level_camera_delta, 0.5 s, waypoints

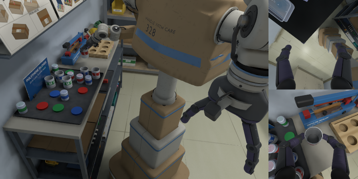R -302 581 1156, -60 71 36, 52 0 86, 45, tips 0 -30 146, 0 31 146. L 183 303 233, 0 100 0, -63 0 78, 126, tips 0 75 146, 0 -74 147. Base. Camera 722, 4 62 79, 100 -6 0

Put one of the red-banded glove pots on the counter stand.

R519493701500544500485t500520494i500469490 L500500500500500500500 B500500500
